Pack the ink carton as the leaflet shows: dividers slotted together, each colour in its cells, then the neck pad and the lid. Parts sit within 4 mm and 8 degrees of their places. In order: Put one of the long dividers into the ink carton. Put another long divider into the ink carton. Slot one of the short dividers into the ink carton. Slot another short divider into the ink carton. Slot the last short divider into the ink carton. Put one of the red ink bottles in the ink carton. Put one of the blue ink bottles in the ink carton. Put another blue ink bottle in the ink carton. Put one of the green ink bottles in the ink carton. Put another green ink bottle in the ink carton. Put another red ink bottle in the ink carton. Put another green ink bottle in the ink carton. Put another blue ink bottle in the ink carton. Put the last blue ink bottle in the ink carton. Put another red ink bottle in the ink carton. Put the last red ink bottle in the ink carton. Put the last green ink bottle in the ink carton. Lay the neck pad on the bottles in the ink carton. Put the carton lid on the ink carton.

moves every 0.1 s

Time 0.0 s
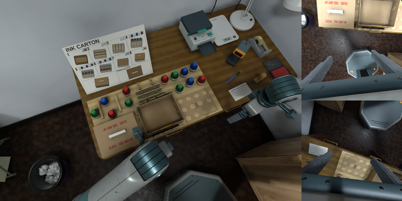C571 R607689296500600500416500445128e683658300 L505675246500600500584500555128e449644195

R500499499 L500499498
B502503499
B506510498
B513521495
B519532493
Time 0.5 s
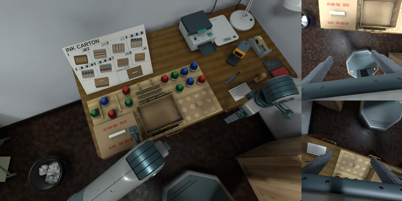C571 R603689296500600500416499446128e679658300 L500674247499600500584501554128e444644195

B525541491
B530548490
L500499499 B533553488
B535556487
B536557486
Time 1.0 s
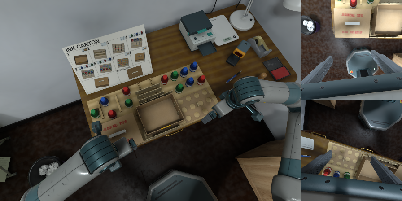C571 R577689295500600500414500449128e655658296 L472675250500600500586500551128e416644201

B535556487
B533553488
B530548490
B526541491
B520533492
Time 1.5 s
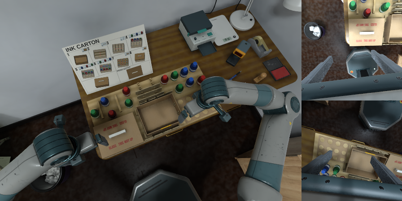C571 R552689295500600500412500453128e631658293 L446675255500600500588500547128e388644208

B514523494
B507512497
hold
hold
hold
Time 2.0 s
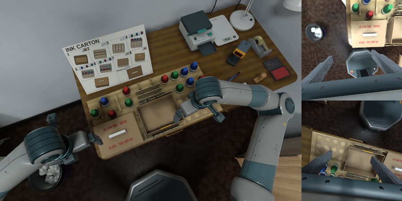C571 R549689295500600500411500454128e625658292 L443675256500600500589500546128e381644210

hold
hold
hold
hold
hold
